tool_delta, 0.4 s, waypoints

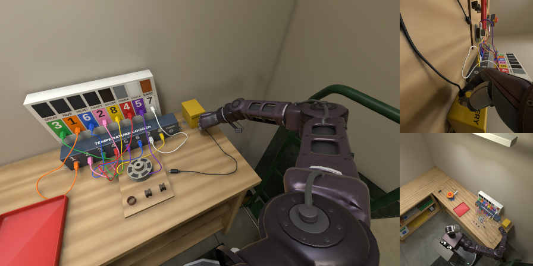R 11 513 535, -30 74 60, -90 -1 -44, 1, tips 13 30 104, 16 50 105, 6 38 53, -8 36 47, -18 35 43. Base. Head -37 46. Camera 551, 0 72 69, 100 0 0

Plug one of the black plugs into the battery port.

R492502504505498504499t504517493i501482492m500500500r500500500l500499501 B500500500
